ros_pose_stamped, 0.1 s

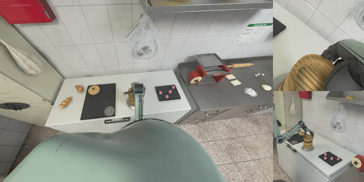R 515 261 192, -1 1 -100, 84 54 0, 115, tips 20 -18 144, 28 133 145, 5 132 147, -16 126 145. Base. Head 26 56. Camera 95 30 927, 50 25 -83, 44 -90 0
pose: {position: {x: 0.5147, y: 0.2612, z: 0.1924}, orientation: {x: -0.479, y: -0.878, z: -0.002, w: 0.007}}
gripper: {position: 0.1152}
thumb: {thumb_x: 0.0202, thumb_y: -0.0180, thumb_z: 0.1440}
index: {index_x: 0.0279, index_y: 0.1327, index_z: 0.1452}
middle: {middle_x: 0.0054, middle_y: 0.1323, middle_z: 0.1470}
ring: {ring_x: -0.0159, ring_y: 0.1265, ring_z: 0.1448}
base: {forward: 0.0000, left: 0.0000, turn_left: 0.000}
head: {pan: 0.454, tilt: 0.975}

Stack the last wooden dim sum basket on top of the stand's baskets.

pose: {position: {x: 0.5155, y: 0.2597, z: 0.1901}, orientation: {x: -0.480, y: -0.877, z: 0.000, w: 0.004}}
thumb: {thumb_x: 0.0167, thumb_y: -0.0061, thumb_z: 0.1459}
index: {index_x: 0.0272, index_y: 0.1198, index_z: 0.1493}
middle: {middle_x: 0.0058, middle_y: 0.1238, middle_z: 0.1482}
ring: {ring_x: -0.0151, ring_y: 0.1214, ring_z: 0.1458}
base: {forward: -0.0001, left: 0.0000, turn_left: 0.000}
